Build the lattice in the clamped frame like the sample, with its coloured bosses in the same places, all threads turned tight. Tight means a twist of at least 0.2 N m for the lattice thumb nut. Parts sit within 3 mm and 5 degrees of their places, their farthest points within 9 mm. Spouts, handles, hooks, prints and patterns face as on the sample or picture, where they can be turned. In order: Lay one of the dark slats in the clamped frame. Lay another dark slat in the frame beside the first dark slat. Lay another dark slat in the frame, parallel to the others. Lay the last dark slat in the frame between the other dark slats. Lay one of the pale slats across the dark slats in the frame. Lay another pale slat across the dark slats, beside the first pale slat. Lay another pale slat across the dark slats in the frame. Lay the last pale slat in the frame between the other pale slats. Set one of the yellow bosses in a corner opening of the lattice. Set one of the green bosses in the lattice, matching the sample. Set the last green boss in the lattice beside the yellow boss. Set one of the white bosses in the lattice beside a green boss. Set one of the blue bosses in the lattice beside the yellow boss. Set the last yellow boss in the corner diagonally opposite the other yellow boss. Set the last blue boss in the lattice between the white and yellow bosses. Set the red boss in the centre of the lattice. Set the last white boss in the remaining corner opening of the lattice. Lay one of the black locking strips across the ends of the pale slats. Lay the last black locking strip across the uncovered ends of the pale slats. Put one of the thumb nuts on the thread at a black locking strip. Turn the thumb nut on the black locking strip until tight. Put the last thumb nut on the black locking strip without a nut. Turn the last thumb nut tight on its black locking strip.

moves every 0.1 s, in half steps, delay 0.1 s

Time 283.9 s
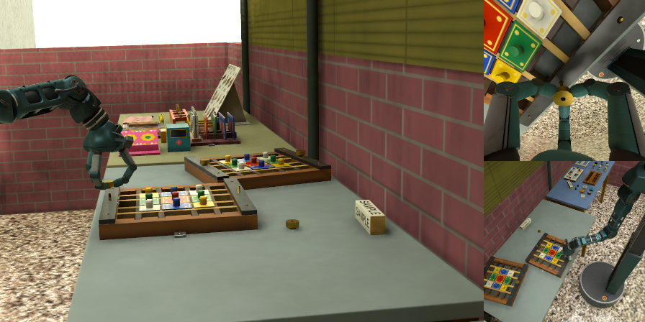C511 R420592652500600500405500470023t500478636i516510636m484510636e365531593

Ri494493495m506494496
Ri494493495m506494496
Ri494493495m506494496
Ri494493495m506494496
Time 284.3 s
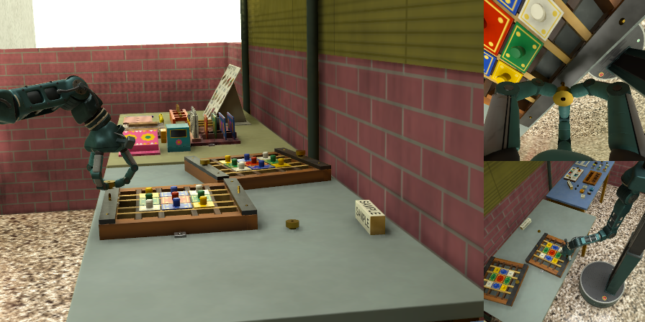C511 R420592652500600500405500470023t500478636i517510636m483510636e365531593

Ri494493495m506494496
Ri494493495m506494495
Ri494493495m506494495
R500502500i494493495m506494495
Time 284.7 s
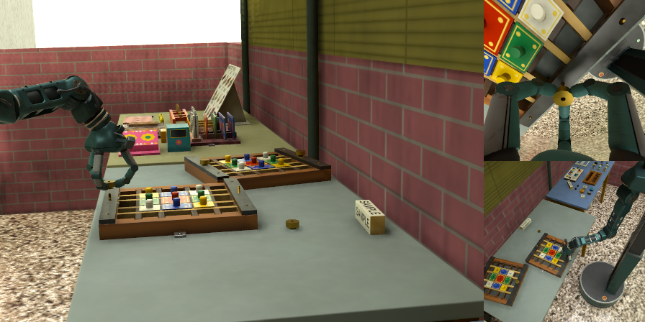C511 R420593652499600500405499470023t500478636i517510636m484510636e365531593

R503506502500498500500i494493495m506494496
Ri494493495m506494496
R502502501i494493495m506494496
Ri494493495m506494496
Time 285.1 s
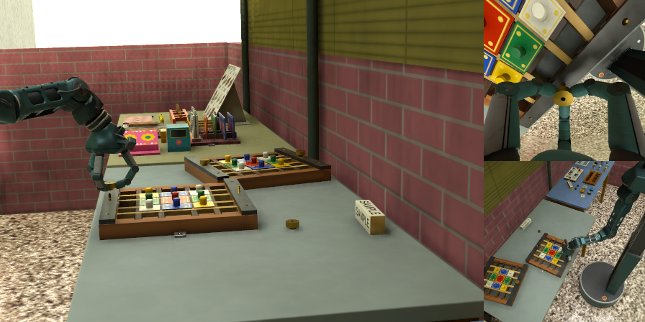C511 R420593652499600500405499469023t500478636i517510636m484509636e366531593

Ri494493495m506494496
Ri494493495m506494496
R497502498i494493495m506494496
R496508499501500498500i494493495m506494496
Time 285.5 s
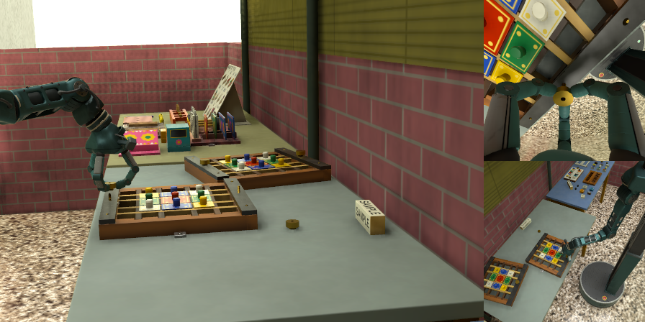C511 R420593652499600500405499469023t500478636i517510636m484510636e365531593

R497508501i494493495m506494495
R500506500i494493495m506494495
R501508498i494493495m506494495
R500508500i494492495m506494496
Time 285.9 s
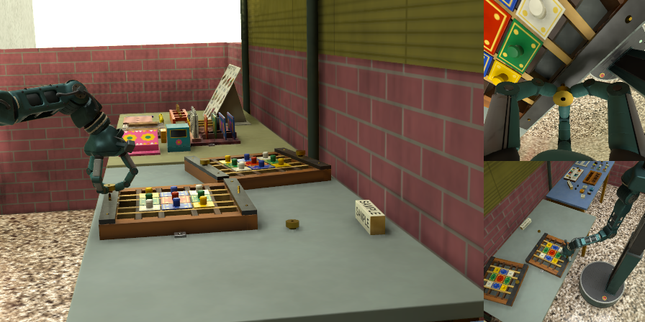C511 R420595652500600500405500469023t500478636i517510636m484509636e365531593

R500508500i494492495m506494496
R500510500i494492495m506494496
R500510500i494492495m506494496
R500510500i494492495m506494496
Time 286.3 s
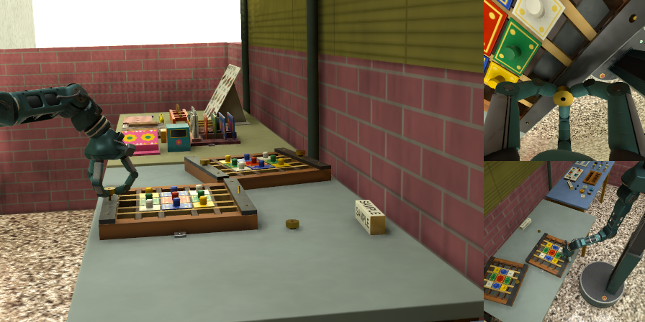C511 R420598652500600500405500469023t500478636i516510636m484510636e365531593

R500508500i494492495m506494496
R500506500i494492495m506494496
Rt500507496i494492495m506494495
Ri494492495m506494495
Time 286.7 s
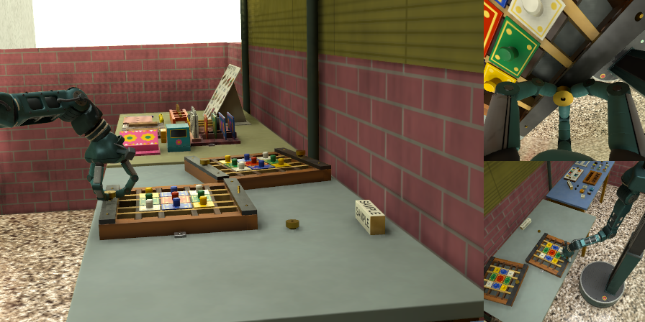C511 R420599652500600500405500469023t500478636i517510636m483510636e365531593

Ri494492495m506494496
Rt500506497i494492495m505494496
R500500500500504500500t500508495i492491493m508493494
R500500500500524500500t500512492i487488488m513490489
R500500500500548500500t500514492i485487487m515489488
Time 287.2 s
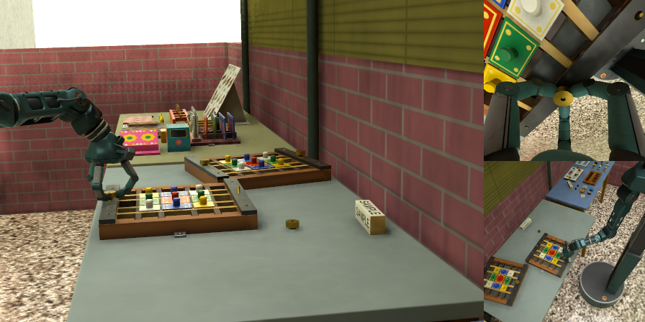C511 R420599652500600500403500476023t500479636i516509635m484509635e366530594

R498500499500574500500i485487487m515489488
R498500499499598502500i485487488m515489488
R500500500499608502500i486487488m515489488
R499500497499610502500t500514492i486487488m515489488
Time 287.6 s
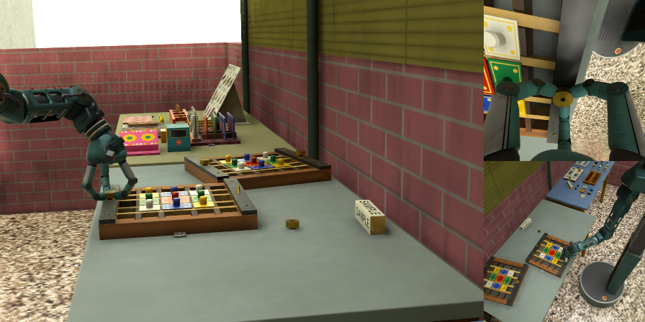C511 R420599653500600500409500542022t500479636i516509635m484509635e371528604

R499500497499610502500i486487488m515489488
R499500497497612501500i486487488m515489488
R499500497497610501500i486487488m515489488
R498500496500606500500t500510495i489491492m511491492
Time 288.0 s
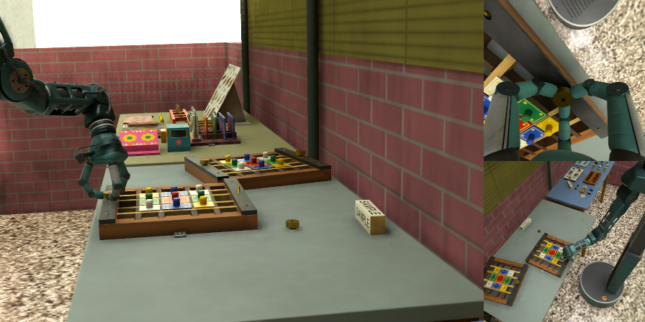C511 R420599653500600499470501595022t500479636i516509635m484509635e380522617

R498500496502586501500t500503498i496496497m504497497
R496500495501560503500t500499500i500500501m501500500
R498502496501518503500t500499500i501500500m499500500
R498504496500478500500t500498500i501501500m499500500
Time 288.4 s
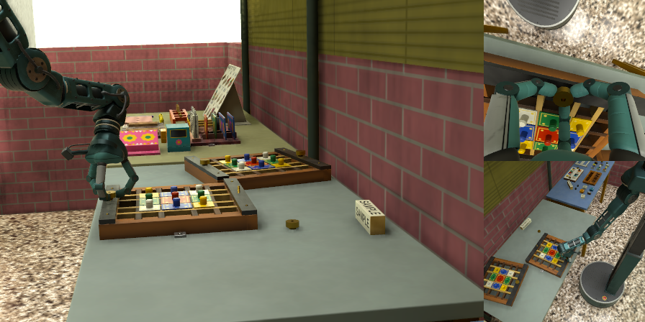C511 R420599653500600499514501599025t500478636i517510636m482510636e386519620

R498504496500438500500t500498499i501501499m499501499
R499504497502408501500t500495500i504502499m496502500
R500502500502396501500t500497501i505503500m496502500
R500500500501394498500t500498501m496503501
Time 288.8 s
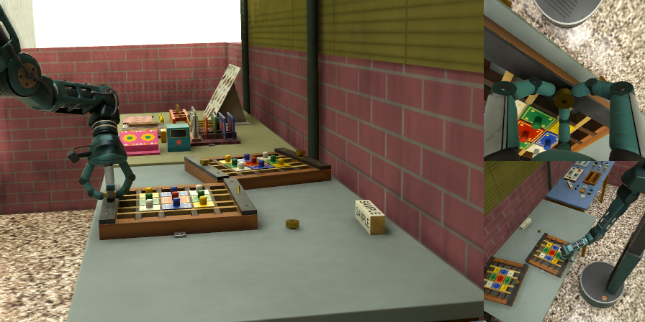C511 R420600652499600499456500590033t500474636i521512635m479512636e379523615

R500498500501394498500i502501501
R500500500501396498500m499500500
R500500500501398498500
R500500500501398498500t500504500i498499500m502499500
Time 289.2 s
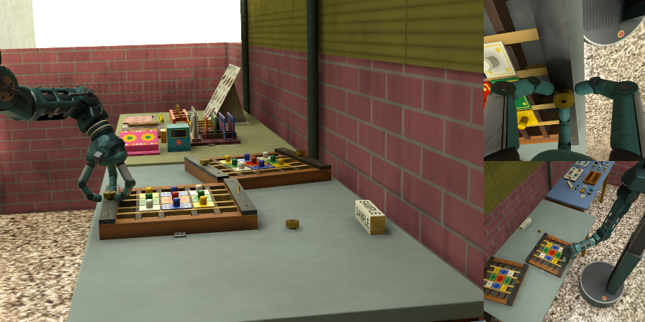C511 R420600652500600499405500533037t500473636i523513636m477514636e370529603

R500500500501398498500t500510500i493496500m507496500
R499500497501400498500t500501499i499499499m501499499
R501498498501418498500t500504497i493496496m507496496
R500500500502446501500t500508493i489493491m511493491
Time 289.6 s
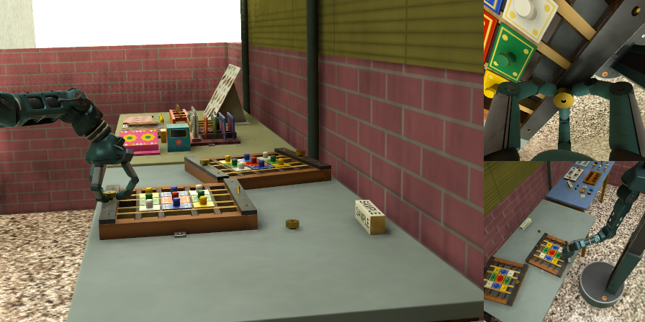C511 R420600652501600500407500463028t500477636i519511635m480511635e365531593

R499500502500492500500t500513492i484491489m516491489
R498500499500534500500t500510494i489493492m512493491
R497498501500568500500t500507496i492495495m509495494
R497498501500590500500t500508495i490494494m511494493
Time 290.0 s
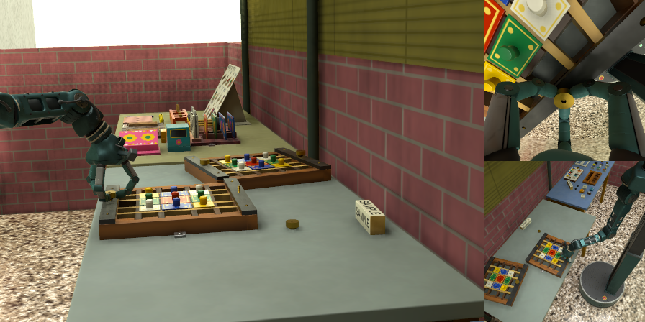C511 R420600652500600500402500479023t500479635i516509633m483510634e366530595

R498500499500600500500t500510494i488493492m512493491
R498500499500604500500t500511494m513492491
R500498500500602500500
R500498500499600502500
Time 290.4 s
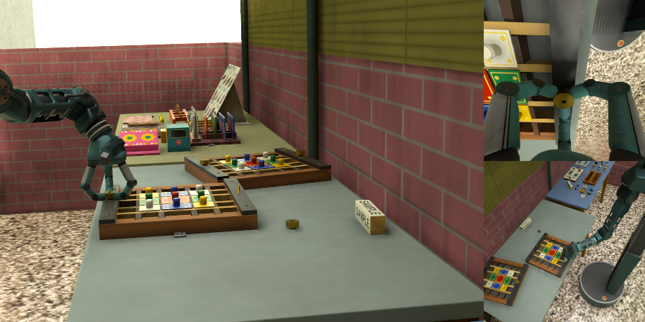C511 R420600652500600501415500552023t500479635i516509633m483510634e372528606

R500498500499600502500
R500498500499600502500
R500498500500600500500
R500498500498596499500t500508495i490494494m511494493
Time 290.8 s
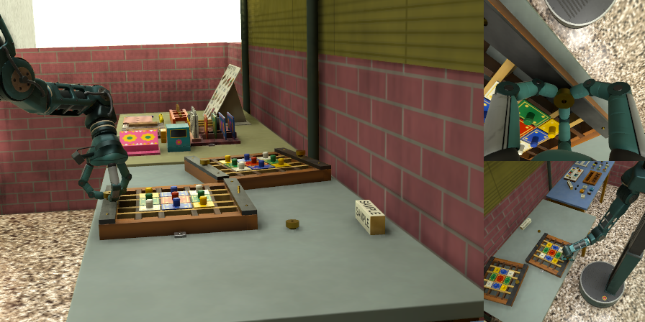C511 R420600652500600500474500597023t500480635i516509633m482510634e381522617

R500498500499578502500t500503499i496498498m504498498
R498498499499554502500t500499500i501500500m500500501
R499498497500510500500t500499500m499500500
R501500498500466500500t500498499i501501499m499501499
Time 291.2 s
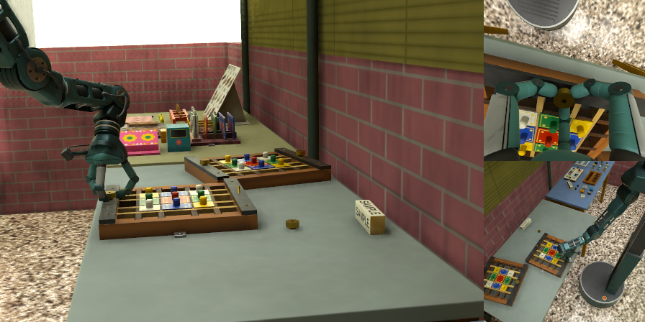C511 R420600652500600500512500599026t500478635i518510634m481511635e385519620

R500500500500432500500t500498499i501501499m499501499
R499500502501410498500t500497499i502501499m498501499
R498500499501400498500t500498500
R499500497500398500500m499500500
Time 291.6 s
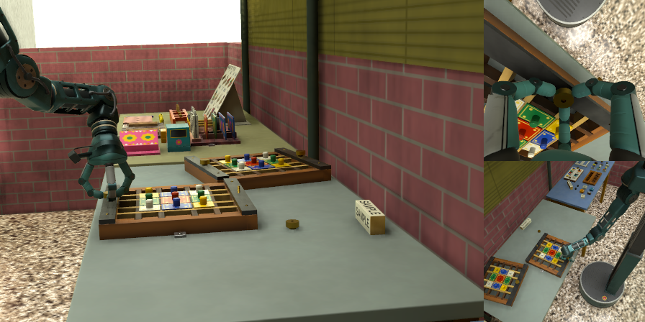C511 R420600652500600500452500588031t500475634i520511633m479512634e378524614

R498500499500400500500t500499501i502501501m499500501
R500500500501402498500t500499502i502501503m499501502
R500500500501400498500i502501503
R498500499500400500500t500503501i500500502m501500501
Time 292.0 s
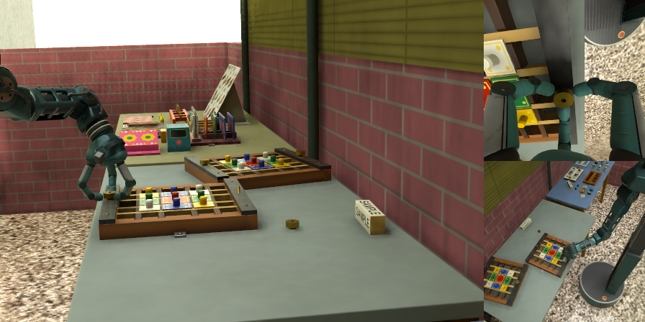C511 R420600652500600500405500531034t500474636i522513636m478513636e370529602

R499500497500400500500t500506501i494497501m506497501
R501500498501404498500t500505500i496498500m508495500
R500500500501422498500t500499500i496498500m504498500
R500500500501444498500m500500499
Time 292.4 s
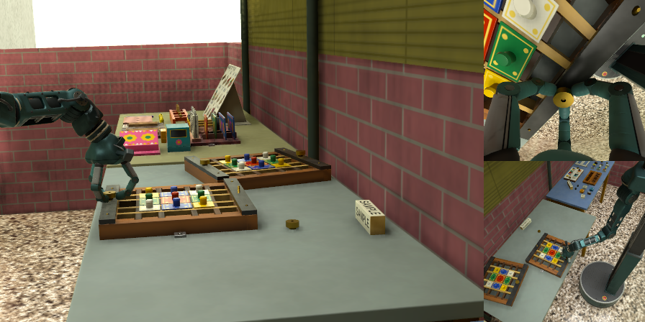C511 R420600652500600500407500463026t500477637i518511637m483510637e366531593

R503500499501470498500t500505497i493496496m506497496
R502500501500490500500t500512493i486492490m513492490
Ri486492490
Rt500509495m512493492
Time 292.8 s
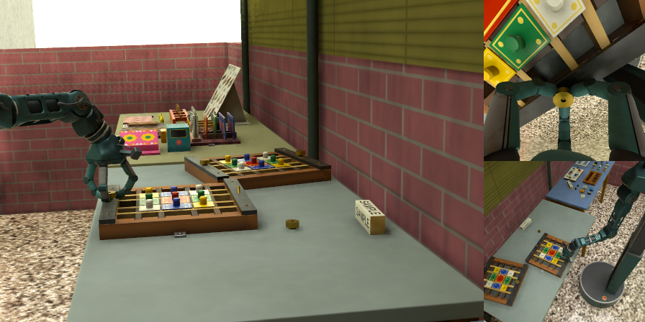C511 R420600652500600500413500451023t500479635i517510636m484509635e365531592

R500498500500504500500t500510495i486492490m514492491
R500498500500522500500t500511493i484491488m515491489
R500498500500544500500t500512493i484491488m516491488
R500500500500568500500i484491488m516491488
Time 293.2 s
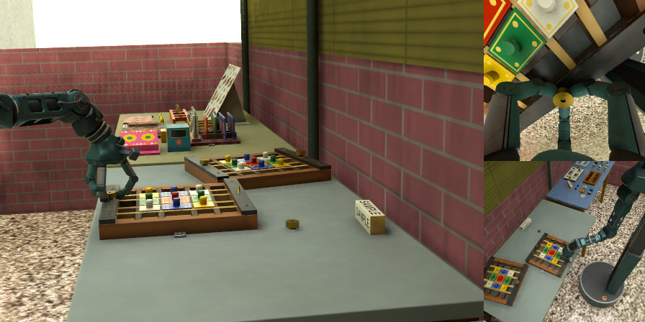C511 R420600652500600500406500466023t500479636i517510636m484509635e365531593

R500500500500588500500
R500498500500598500500t500512492i483490487m517490487
R500498500500602500500
R500500500499602502500
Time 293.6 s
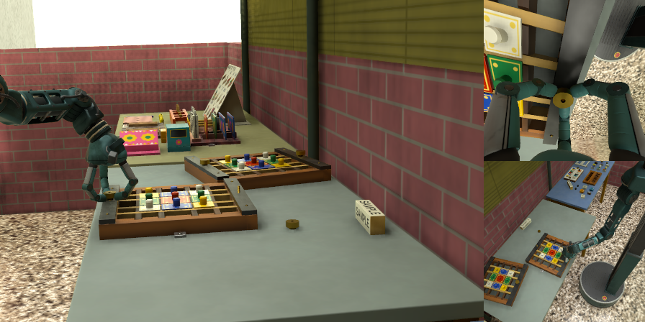C511 R420600652501600500406500535023t500479635i516509636m484509635e370529603

R500498500499600502500
R501498498500600500500
R501498498500600500500
R501498498499600502500
